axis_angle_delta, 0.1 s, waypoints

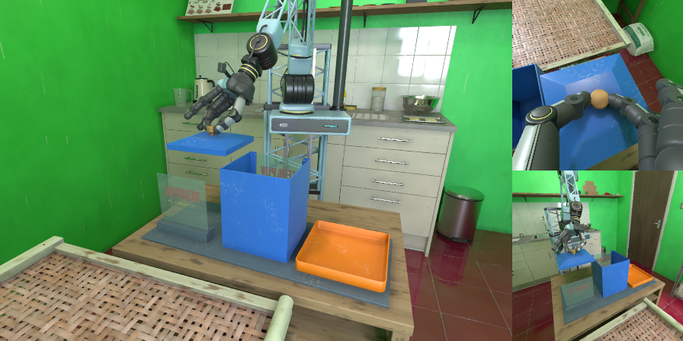R 655 -244 300, 49 -45 -74, -64 -77 5, 23, tips 0 -21 175, 30 99 175, 0 25 177, -30 99 175. Camera 1532 -20 470, -94 -11 -33, -12 99 0

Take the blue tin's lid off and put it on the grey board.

position: -0.9 -1.3 -1.1; rotation: -0.58 0.45 -0.68 0.3; gripper: 0.9; thumb: 0.0 2.5 -1.2; index: 0.0 0.0 0.0; middle: 0.0 -4.1 -2.1; ring: 0.0 0.0 0.0
